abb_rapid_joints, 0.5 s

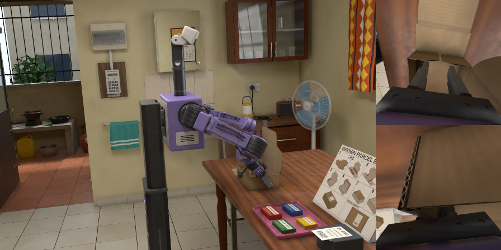R joints 62 30 77 106 -130 -93 122, 475 -74 782, 56 -9 -82, 4 100 -8, 17. L joints 66 47 95 108 -79 -100 -1, 453 159 854, 1 0 -100, 100 -6 1, 44. Torso joints 781. Base. Camera -241 -1903 1476, 16 97 -18, 98 -18 -6
T_ROB_R: MoveAbsJ [62.3,30.0,77.0,106.3,-129.6,-92.7,122.1], vmax, fine, tool0;
T_ROB_R: g_MoveTo 16.9;
T_ROB_L: MoveAbsJ [66.0,46.9,95.3,108.3,-78.7,-100.5,-0.6], vmax, fine, tool0;
T_ROB_L: g_MoveTo 43.6;
Set_torso [781.3];
Set_base [0.0,0.0,0.0];

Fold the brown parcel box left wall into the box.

T_ROB_R: MoveAbsJ [61.3,29.4,75.7,105.1,-133.2,-92.4,123.5], vmax, fine, tool0;
T_ROB_R: g_MoveTo 15.3;
T_ROB_L: MoveAbsJ [64.0,60.8,95.7,111.3,-79.1,-97.5,32.0], vmax, fine, tool0;
T_ROB_L: g_MoveTo 0.0;
Set_base [0.1,0.0,0.0];
